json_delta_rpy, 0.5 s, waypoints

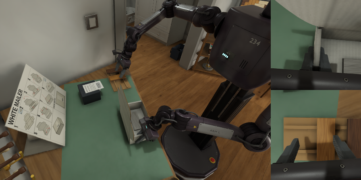R 472 -495 861, 38 -2 -92, 1 -100 3, 71. L 571 -17 806, 54 -9 -84, -17 -99 0, 9. Base. Camera 790 290 1529, -36 -61 -70, -89 46 6

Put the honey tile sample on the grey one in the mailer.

{"right": {"position": {"x": -4.4, "y": -25.6, "z": -7.1}, "rotation": {"roll": 1.5, "pitch": -0.1, "yaw": -5.2}}, "left": {"position": {"x": 0.7, "y": 0.1, "z": -0.5}, "rotation": {"roll": 0.0, "pitch": -0.5, "yaw": 0.1}, "grip": 0.06}, "base": {"forward": 0.0, "left": -0.1, "turn_left": 0.0}}
